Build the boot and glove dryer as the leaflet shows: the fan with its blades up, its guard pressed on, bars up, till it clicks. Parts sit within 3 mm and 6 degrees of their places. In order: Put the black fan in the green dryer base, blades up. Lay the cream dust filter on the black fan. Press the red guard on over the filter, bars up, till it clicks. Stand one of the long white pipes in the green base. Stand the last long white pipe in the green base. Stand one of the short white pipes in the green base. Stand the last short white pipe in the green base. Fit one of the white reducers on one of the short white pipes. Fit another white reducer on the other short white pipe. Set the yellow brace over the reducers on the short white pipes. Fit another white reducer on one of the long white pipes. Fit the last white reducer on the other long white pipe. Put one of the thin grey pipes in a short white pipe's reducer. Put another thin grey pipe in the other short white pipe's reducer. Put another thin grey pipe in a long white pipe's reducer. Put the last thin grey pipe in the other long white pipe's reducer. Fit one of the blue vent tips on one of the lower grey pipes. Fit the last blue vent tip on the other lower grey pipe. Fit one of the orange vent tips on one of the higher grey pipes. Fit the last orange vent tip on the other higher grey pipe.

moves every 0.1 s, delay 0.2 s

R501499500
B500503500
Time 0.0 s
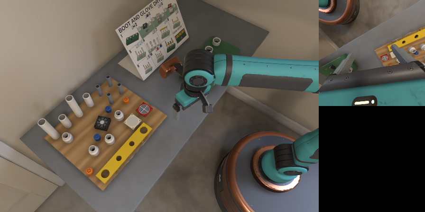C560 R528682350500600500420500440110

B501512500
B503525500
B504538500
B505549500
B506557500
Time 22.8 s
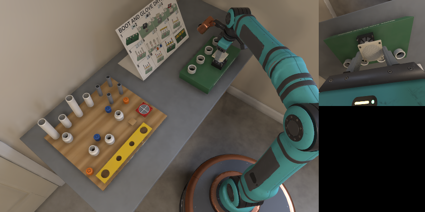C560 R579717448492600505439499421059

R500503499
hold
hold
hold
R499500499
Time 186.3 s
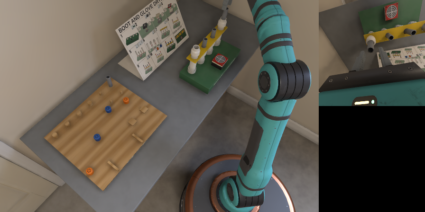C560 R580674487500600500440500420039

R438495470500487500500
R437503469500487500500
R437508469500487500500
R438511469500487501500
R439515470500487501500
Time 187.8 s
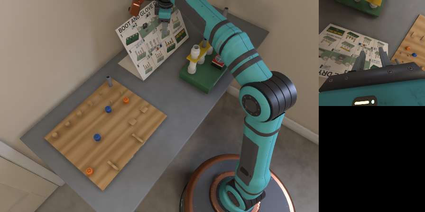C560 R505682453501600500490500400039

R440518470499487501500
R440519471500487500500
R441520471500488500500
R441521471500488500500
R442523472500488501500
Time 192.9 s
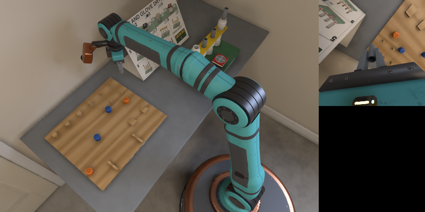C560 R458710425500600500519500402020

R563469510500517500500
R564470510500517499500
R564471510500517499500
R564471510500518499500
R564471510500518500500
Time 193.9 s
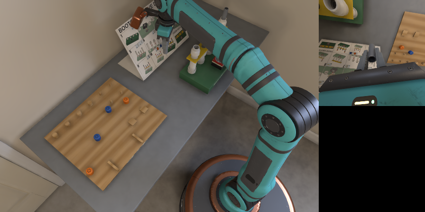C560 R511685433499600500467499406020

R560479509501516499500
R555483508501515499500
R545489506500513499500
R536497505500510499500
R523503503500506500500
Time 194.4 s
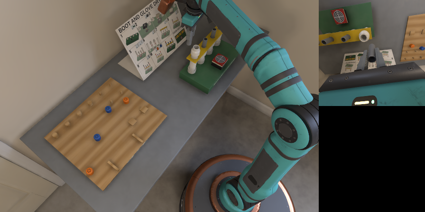C560 R534677437499600500447500415020

R512507501
R504505499500501500500
hold
R500500499
hold
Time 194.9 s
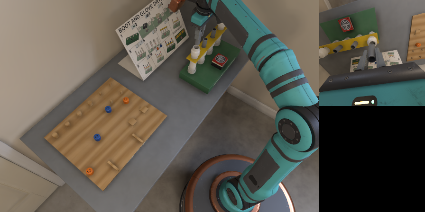C560 R544678439500600500439500421020

hold
R500500499
R500503498
R500507498
R500512498
R500516498
R500517499
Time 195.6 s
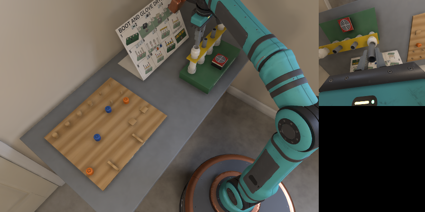C560 R544679439500600500439500421020

R500516499
R500513499
R500510499
hold
hold
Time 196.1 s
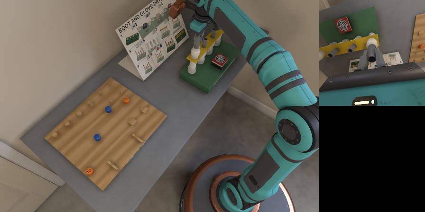C560 R544686439500600499439499421020

hold
R500500499500500500519
hold
hold
R500499498
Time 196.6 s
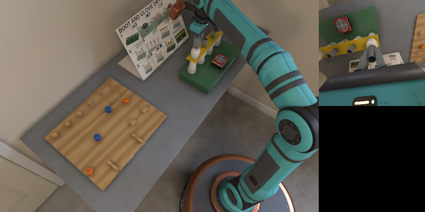C560 R544688439500600500439500421026

R500497498
R500492498
R500484499
R499472498
R496463496
R489461490
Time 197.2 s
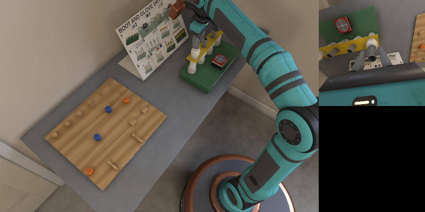C560 R544686438500600500439500421039

R480469482500500500508
R469486473
R460502466
R453515461
R450521459
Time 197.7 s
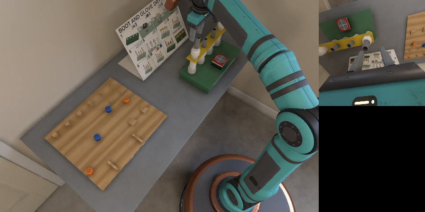C560 R538673434500600500439500421047

R449523458
R449523458
R450523458
R450523458
R450523458
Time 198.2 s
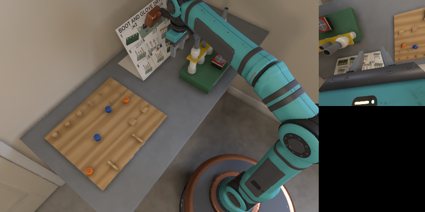C560 R518682418500600500439500421047

R449523458
R449523458
R449523458
R450523458
R449523458
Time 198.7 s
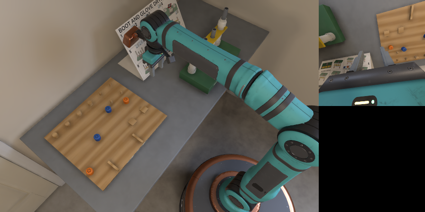C560 R496692400500600500439500421047

R450523458
R449523458
R450523459
R450523459
R450524459
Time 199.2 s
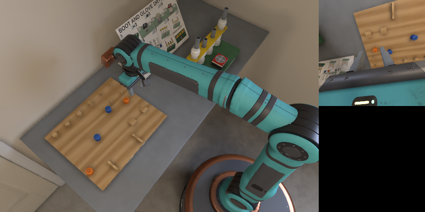C560 R474702383500600500439500421047

R450525459
R451526459
R452527460
R453529461
R456530464
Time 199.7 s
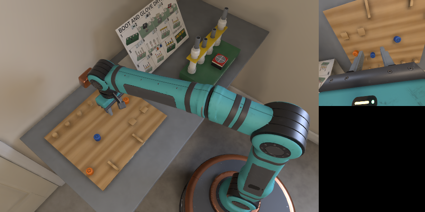C560 R453713365500600500439500421047

R461531468
R468529473
R477527480
R486524487
R494519494500500500500
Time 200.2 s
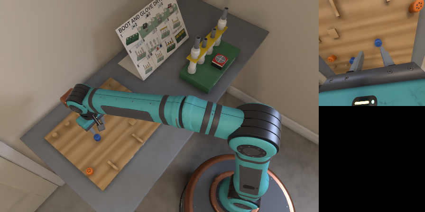C560 R434726351500600500439500421047

R498512498
hold
R501502500
hold
hold
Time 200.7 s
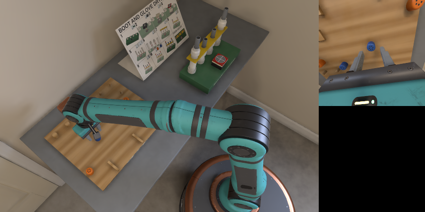C560 R430734347500600500439500421047

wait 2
R502502500
R502507500
R503515500
R503520500
R502522500
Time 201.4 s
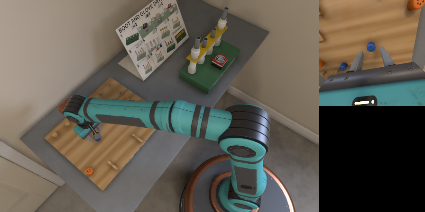C560 R430735347500600500439500421047

R501519500
R501514500
R502508500
hold
hold
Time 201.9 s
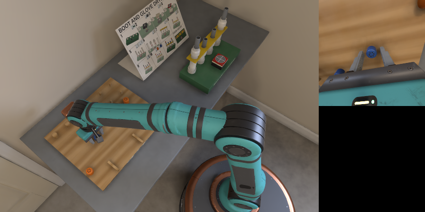C560 R431744347501600500439500421047

hold
R501498500500500501474
hold
hold
hold
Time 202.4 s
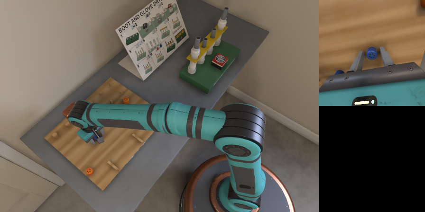C560 R431745348500600500439500421037

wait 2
R501498500500500500490
R501494500
R501489500
R503477502
R506464507
R513454517
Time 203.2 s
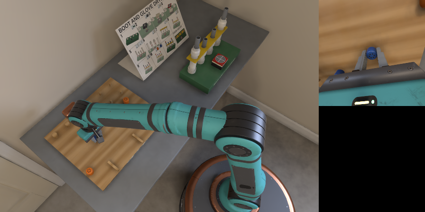C560 R431744348500600500439500421028

R521449528
R529452538
R534456545
R538464549
R540469551
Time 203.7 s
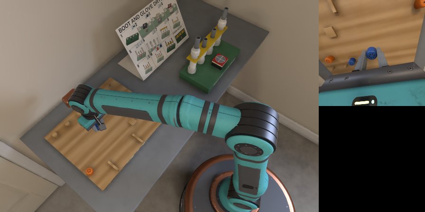C560 R436727356499600500439499421028

R543473552
R544476553
R546479553
R547481552
R548483552
